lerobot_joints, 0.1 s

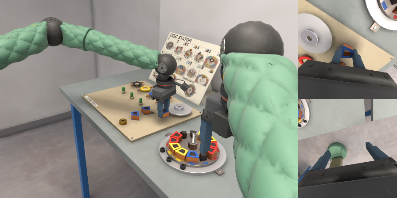R joints 108 76 -85 121 -75 106 -132, 587 -430 1123, 0 0 -100, 0 -100 0, 110. L joints 99 32 -106 90 98 -79 -16, 859 105 901, 0 0 -100, -95 -30 0, 31. Torso joints 584. Camera 245 -657 1437, 52 73 -44, 82 -57 2
{"right_j1.pos": 107.5, "right_j2.pos": 75.7, "right_j3.pos": -84.9, "right_j4.pos": 121.4, "right_j5.pos": -74.7, "right_j6.pos": 106.2, "right_j7.pos": -132.0, "right_grip.pos": 100, "left_j1.pos": 99.5, "left_j2.pos": 31.6, "left_j3.pos": -105.6, "left_j4.pos": 89.7, "left_j5.pos": 97.8, "left_j6.pos": -79.3, "left_j7.pos": -16.1, "left_grip.pos": 28, "t1.pos": 584.4}

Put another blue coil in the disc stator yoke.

{"right_j1.pos": 107.5, "right_j2.pos": 75.8, "right_j3.pos": -84.9, "right_j4.pos": 121.4, "right_j5.pos": -74.8, "right_j6.pos": 106.2, "right_j7.pos": -132.0, "right_grip.pos": 100, "left_j1.pos": 101.7, "left_j2.pos": 30.2, "left_j3.pos": -104.9, "left_j4.pos": 89.1, "left_j5.pos": 99.9, "left_j6.pos": -81.2, "left_j7.pos": -13.0, "left_grip.pos": 0, "t1.pos": 584.5}
